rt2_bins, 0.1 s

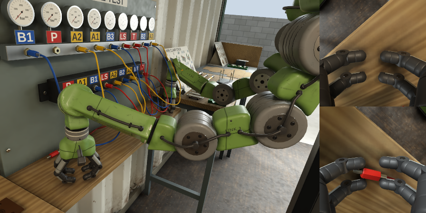R 581 -316 2, 5 5 -100, -64 77 0, 18, tips 18 -17 131, 18 17 131, -18 17 131, -18 -17 130. L 582 322 2, 6 -5 -100, 64 77 0, 18, tips 18 17 131, 18 -17 130, -18 -17 131, -18 17 130. Base. Camera 176 708 452, 37 -86 -36, -90 -43 10

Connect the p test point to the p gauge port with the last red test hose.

0 128 128 128 128 128 128 219 128 128 128 128 128 128 128 128 128 128 128 128 128 128 128 128 128 128 219 128 128 128 128 128 128 128 128 128 128 128 128 128 128 128
